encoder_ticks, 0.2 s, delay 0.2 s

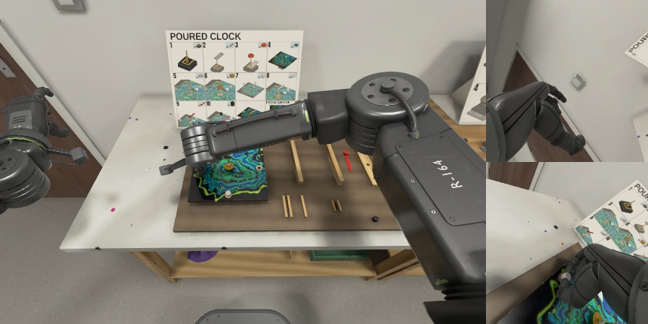R joints 94 4 -108 96 53 -65 86, 489 123 42, 0 0 -100, 94 35 0, 4, tips 14 26 90, 16 48 91, 6 38 53, -8 36 47, -19 35 43. L joints 112 95 -123 135 -15 -62 99, 505 406 216, 77 28 -57, -54 -20 -82, 45, tips 13 0 102, 13 -79 103, 5 -37 62, -8 -34 55, -18 -33 51. Torso joints 683. Base. Head 0 50. Camera 129 1 498, 64 0 -77, 0 -100 0
3121,2088,822,3139,2653,1314,3025,4,14,26,90,16,48,91,6,38,53,-8,36,47,-19,35,43,3322,3124,646,3582,1872,1348,3175,45,13,0,102,13,-79,103,5,-37,62,-8,-34,55,-18,-33,51,683,0,0,2048,2048,2617

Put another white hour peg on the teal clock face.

3110,2085,815,3133,2644,1318,3028,1,16,38,85,18,38,85,6,38,53,-8,36,47,-18,35,43,3322,3123,647,3580,1873,1349,3175,45,13,-1,102,13,-79,103,5,-36,63,-8,-34,56,-18,-33,50,682,0,0,2048,2048,2616
